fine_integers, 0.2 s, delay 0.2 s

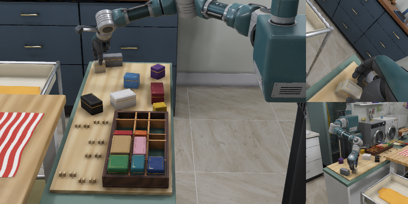R 661 -489 869, -1 0 -100, 32 -95 0, 40, tips 15 18 124, 24 73 126, 7 73 125, -10 40 66, -22 39 60. Base. Camera 411 1326 1647, 1 -88 -47, -100 -2 1
66115,-48935,86905,30971,5113,-96,3999,1504,1808,12441,2355,7342,12561,666,7274,12524,-1024,4048,6622,-2151,3904,5961,0,0,0

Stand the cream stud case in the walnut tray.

66132,-48934,85815,30965,5095,-89,2525,1509,2494,12443,2354,6339,12565,665,6451,12526,-1026,4047,6635,-2128,3914,5957,2,0,-3
